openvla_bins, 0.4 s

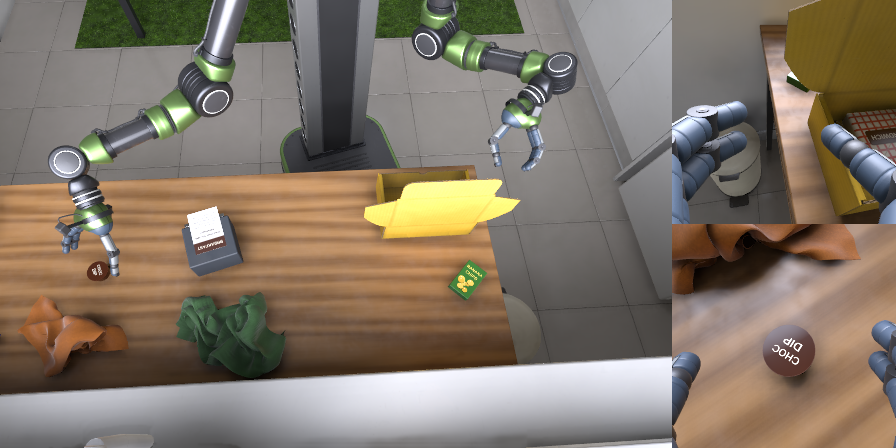R -590 82 1013, -29 84 46, -89 -41 18, 121, tips 0 -69 146, 12 68 147, -12 68 147. L 433 -150 1023, -15 99 8, -99 -15 6, 52, tips 0 35 145, 12 -34 147, -12 -34 147. Base. Camera 1040, 1 -40 -92

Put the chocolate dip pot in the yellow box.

127 129 128 128 128 128 244 128 128 128 128 128 128 128 128 128 128 128 128 128 128 128 105 128 128 128 128 128 128 128 128 128 128 128 128
